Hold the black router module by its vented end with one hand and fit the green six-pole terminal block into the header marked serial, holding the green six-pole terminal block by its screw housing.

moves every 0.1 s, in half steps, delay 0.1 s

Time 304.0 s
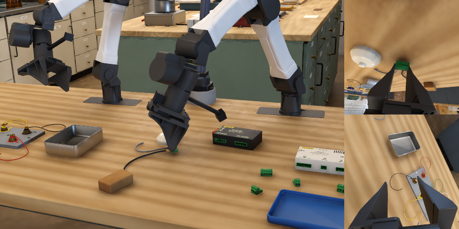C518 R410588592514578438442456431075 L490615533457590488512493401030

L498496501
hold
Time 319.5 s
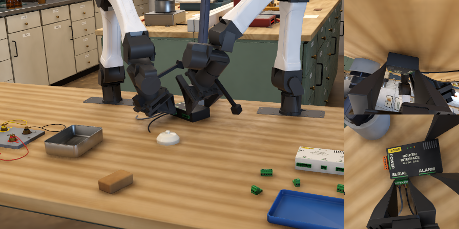C518 R494614606532590531564503424030 L510614597458578546423496437070

hold
hold
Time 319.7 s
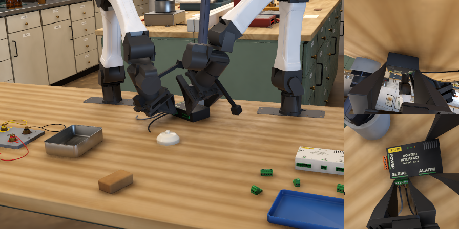C518 R494614606531590530564503423030 L510613598459577549421497438070

hold
R505500511505498496510
R505500511505498496509
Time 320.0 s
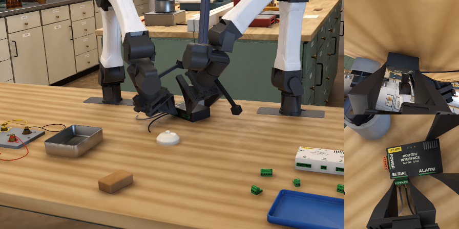C518 R494614606531590530564503423034 L510613598459577549421497438070

hold
hold
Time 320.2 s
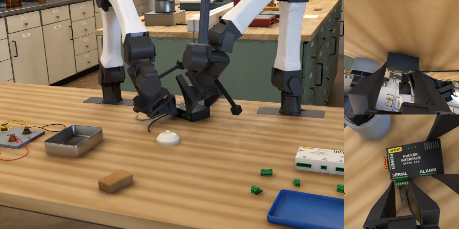C518 R494614606531590530564504423039 L510613598459577549422497438070

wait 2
R499500503504504492500
R495504497504508486500
R495502497503508489500
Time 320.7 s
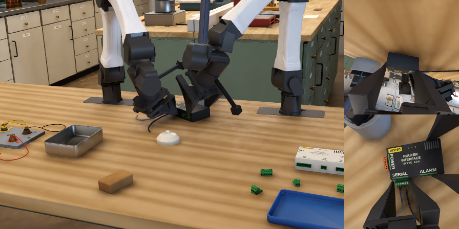C518 R494615606534589531563503422039 L510613598459577549422497438070

hold
R500500500
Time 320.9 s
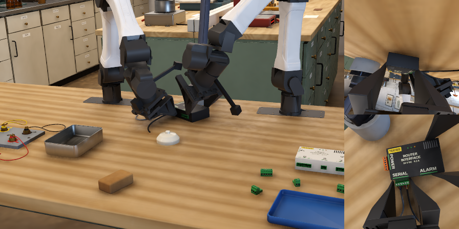C518 R493615606537588530561501421039 L510613597458577548422497438070

hold
hold
hold
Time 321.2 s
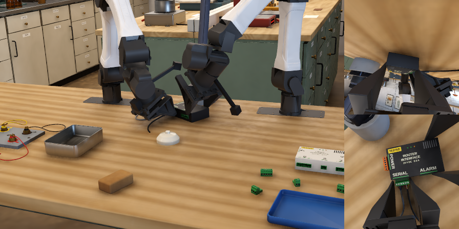C518 R493615606537588530561501421039 L509613597458577548422496438070

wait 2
R496502493498500501500
R489504487499502503500
R490504488
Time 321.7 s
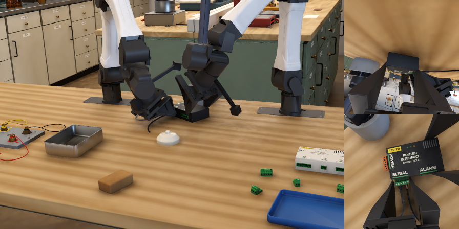C518 R492615605537588530561501421039 L509613597458577548422496438070

hold
R497502499498500501500
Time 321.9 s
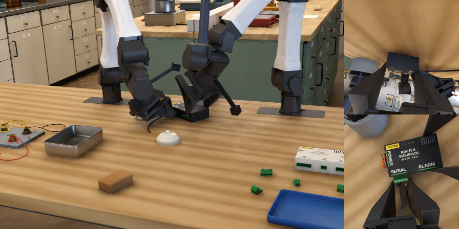C518 R492616604537588529560501420039 L509613597458577548422496438070

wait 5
R499498498
R499496498499500503500
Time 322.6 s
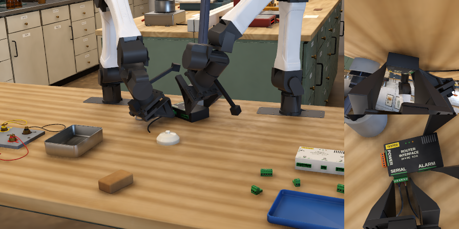C518 R491616604537589529560501420039 L509613597458577548422496438070

hold
hold
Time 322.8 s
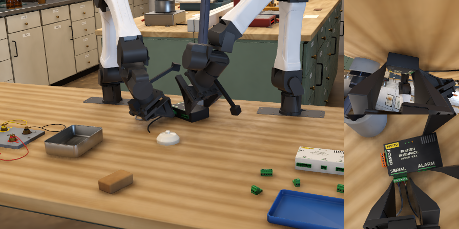C518 R491615604536589528560501420039 L509613597458577548422496438070

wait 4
R499500498501500502461
hold
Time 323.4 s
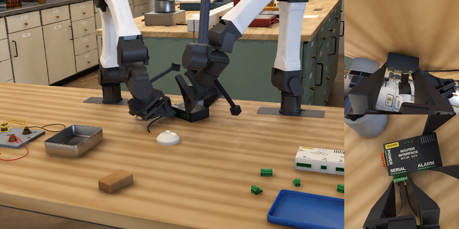C518 R491615604536589528560501420039 L509613597458577548422496438070

hold
hold
